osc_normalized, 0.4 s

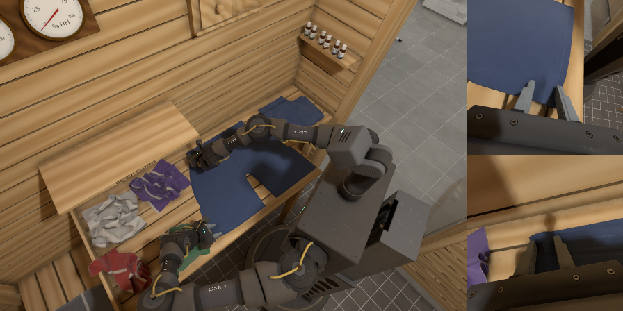R 733 -55 18, 74 -23 -64, -30 -95 0, 32. L 399 203 18, -22 -63 -74, -95 33 0, 36. Base. Camera 161 459 1189, 28 -45 -85, -83 -56 2

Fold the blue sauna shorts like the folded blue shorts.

[-0.010, -0.028, 0.000, 0.010, -0.004, 0.002, 0.61, 0.029, -0.010, 0.001, -0.005, 0.004, -0.001, 0.54, 0.000, 0.000, 0.000]
